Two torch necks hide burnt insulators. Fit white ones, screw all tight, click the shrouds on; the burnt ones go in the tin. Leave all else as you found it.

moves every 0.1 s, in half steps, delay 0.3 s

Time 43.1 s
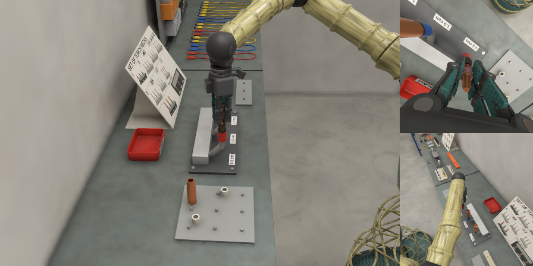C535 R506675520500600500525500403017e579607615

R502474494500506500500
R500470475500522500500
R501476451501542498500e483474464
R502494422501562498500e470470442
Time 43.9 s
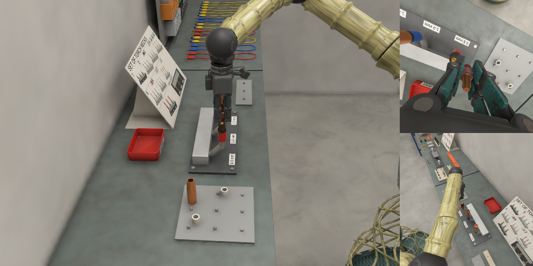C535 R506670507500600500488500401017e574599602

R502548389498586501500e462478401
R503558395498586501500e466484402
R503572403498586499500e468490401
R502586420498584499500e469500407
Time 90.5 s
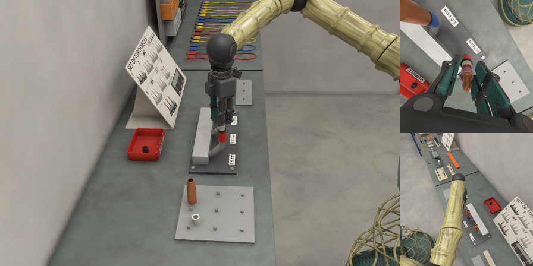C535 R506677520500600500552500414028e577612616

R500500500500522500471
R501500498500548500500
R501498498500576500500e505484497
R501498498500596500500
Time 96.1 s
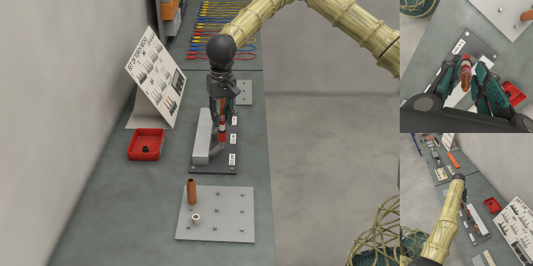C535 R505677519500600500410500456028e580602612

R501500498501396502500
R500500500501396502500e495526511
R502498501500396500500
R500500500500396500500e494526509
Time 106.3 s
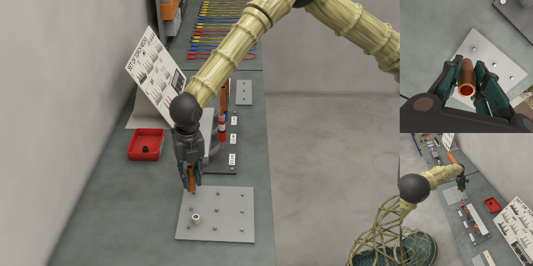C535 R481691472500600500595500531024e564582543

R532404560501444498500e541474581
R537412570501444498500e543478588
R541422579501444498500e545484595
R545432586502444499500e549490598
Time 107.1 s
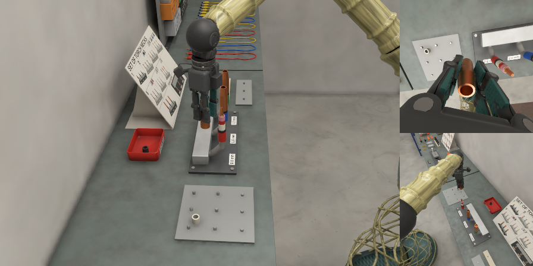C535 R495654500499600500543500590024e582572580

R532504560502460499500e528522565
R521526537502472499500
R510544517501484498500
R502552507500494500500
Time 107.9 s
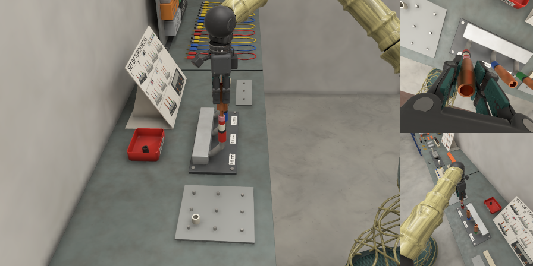C535 R505659520500600500500500600024e590578602

R500500500
hold
hold
R502502499
R502504499500502500500
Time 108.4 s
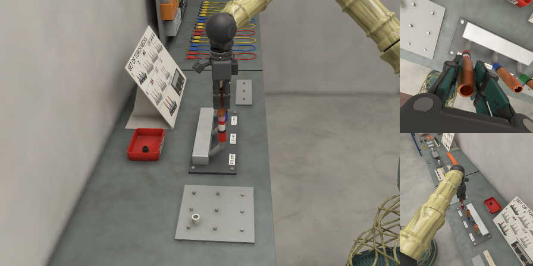C535 R505662520500600500500500600024e589580603

R502508499500516500500
R501510498500530500500
R501510498500538500500
R501508498500540500500e503488488
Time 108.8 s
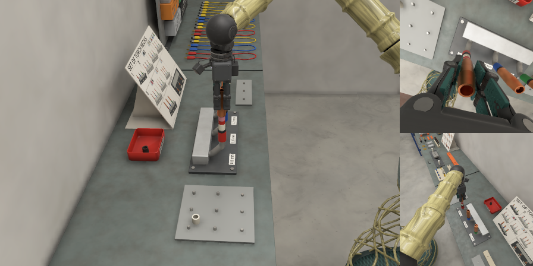C535 R506663520500600500505500600024e589579602

R501508498500540500500e503490490
R500510500500540500500e503490490
R500510500500538500500
R501510498500538500500
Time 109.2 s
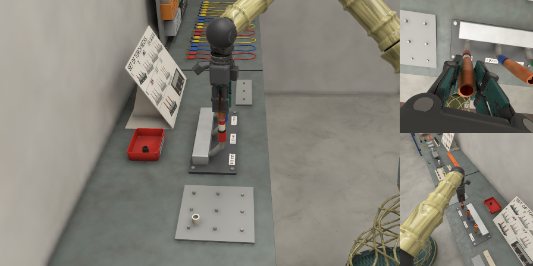C535 R506665520500600500533500594024e590577600

R501508498500540500500
R501508498500540500500e504486486
R501510498500538500500e501490488
R501510498500538500500e502488486
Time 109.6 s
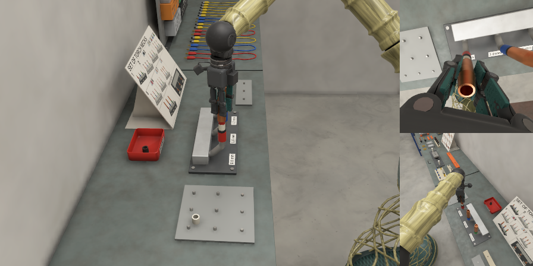C535 R505668520500600500559500580024e590574596

R501510498500538500500
R500510500500540500500
R500510500499540502500
R500508500499538502500e502488484
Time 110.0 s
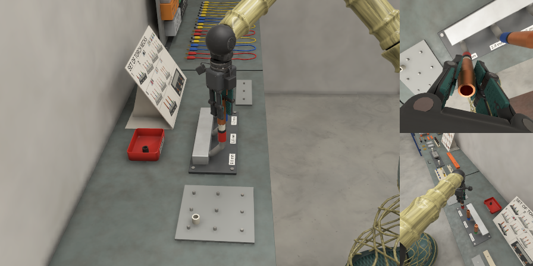C535 R505670519500600500580500560024e591571593

R501508498500530500500
R500510500500520500500
R500510500500510500500
R501508498
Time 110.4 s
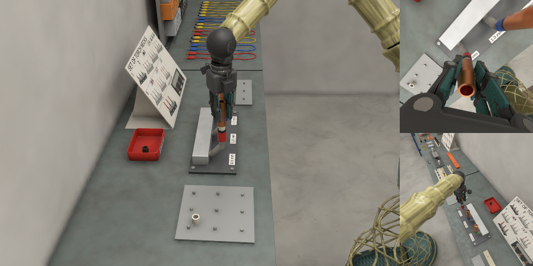C535 R505672519500600500593500538024e591568590

R501506498
hold
hold
R500498500
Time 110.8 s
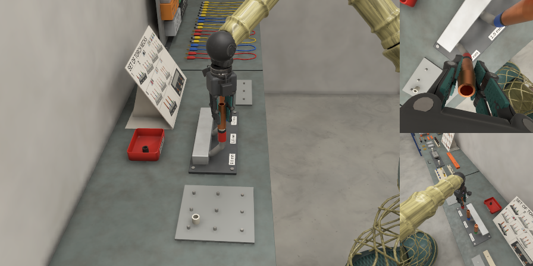C535 R505675519500600500595500532024e591568588

R500500500
R500508500
R500518500
R501520498
R501522498
hold
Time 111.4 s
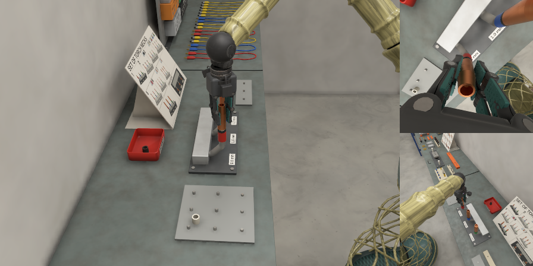C535 R505676520500600500595500532024e590568588

R501520498
R501508498e498508508
R501494498
R501492498
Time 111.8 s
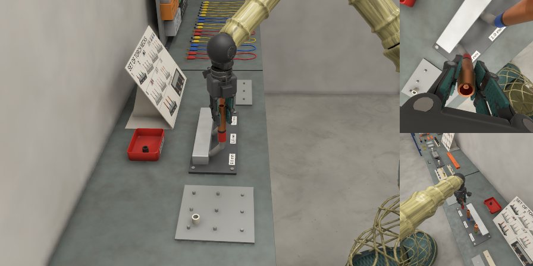C535 R505676520499600501595500532024e590568588

R501490498
hold
hold
R501496498500500500525
R501498498
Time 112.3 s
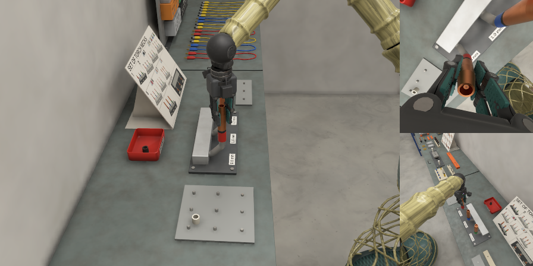C535 R505676520500600500595500532024e591568588

R501500498
R500504500
hold
hold
hold
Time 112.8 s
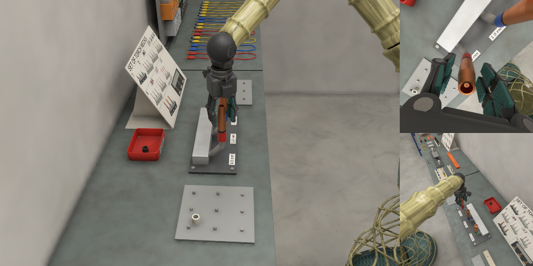C535 R505676519500600500595500532050e591568588

hold
R500482500
R500462500
R501434498e521486506
R502414499e527482507
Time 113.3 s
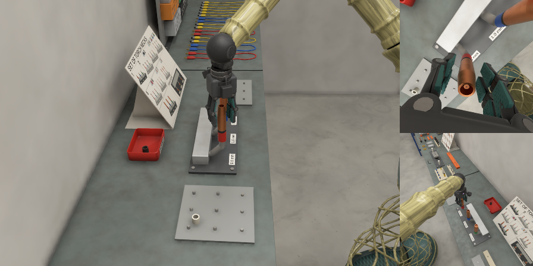C535 R505676520500600500595500532050e591568588

R502404507e533478509
R504408518e532482511
R504426540e535490526
R505450567e537500541
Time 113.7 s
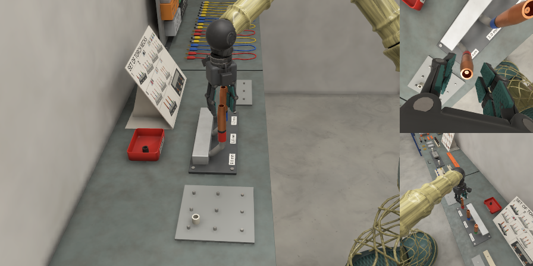C535 R506660520500600500595500532049e597564590

R508478593e539510556
R512502604e539520564
R511526590e528524559
R509548567e513526545
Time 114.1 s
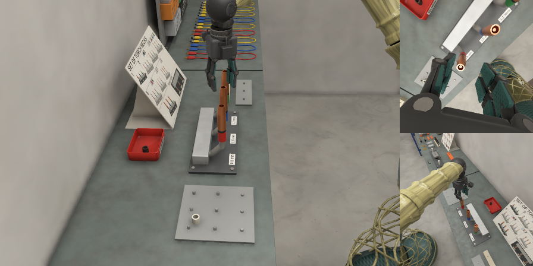C535 R506646531499600500595501532050e605563599

R504574538e497526528
R502592515e482526514
R499592504e476522506
R500580500e474520504
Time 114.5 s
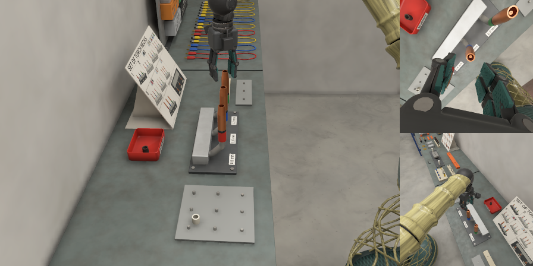C535 R508654548500600500595500532050e608569609

R500558500
R502538499
R501518498
hold
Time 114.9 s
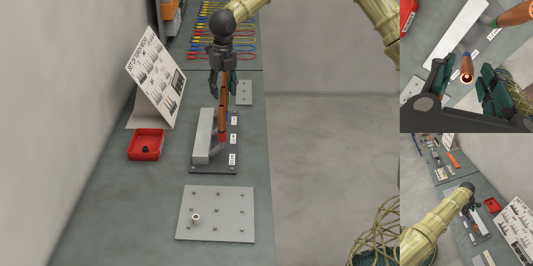C535 R508672550500600500595500532049e603573610

hold
hold
R500498500500500500460
R500498500500500500460
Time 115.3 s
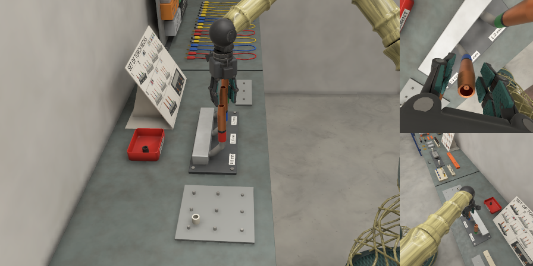C535 R508676550500600500595500532050e602574610

R500500500500500500460
R501500498500500500468
R501500498
hold
hold
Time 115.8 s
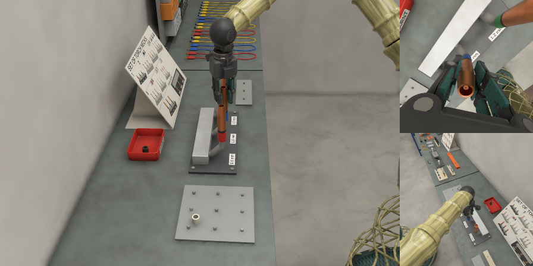C535 R508676550500600500595500532025e603574610

hold
R501490498
R501480498
R501470498
R501472498e507498504
R500484500
R500494500
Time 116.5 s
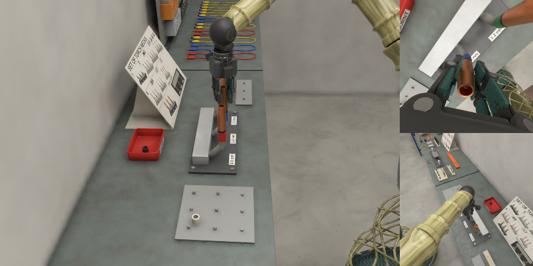C535 R508674550500600500595500532024e604573609

hold
hold
hold
R500506500
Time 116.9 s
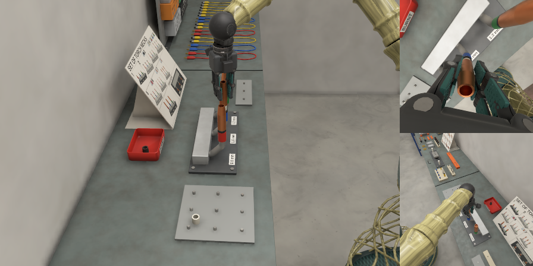C535 R508671550500600500595500532024e604573610

R500512500
R501514498
R501512498
R500512500
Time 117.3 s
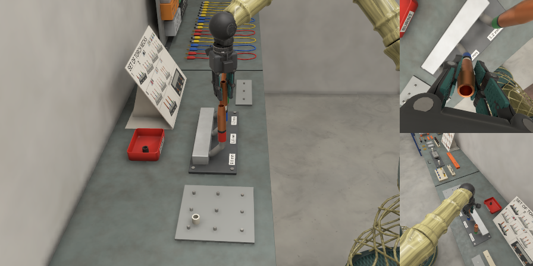C535 R508672550500600500595500532024e604573610

R500512500
R500514500
R501516498
R501520498
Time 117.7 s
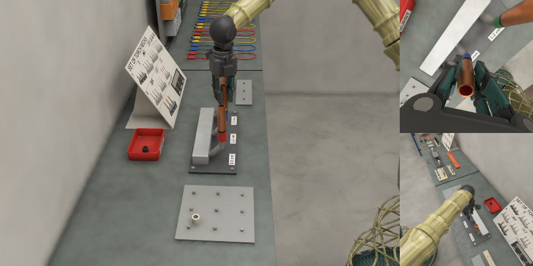C535 R508675550500600500595500532024e603574610

R501524498e492512506
R500524500
R500522500
R500508500
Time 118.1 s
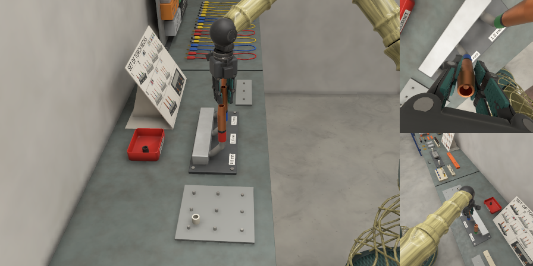C535 R508676550500600500595500532024e602574610

R500496500
R501492498
hold
hold
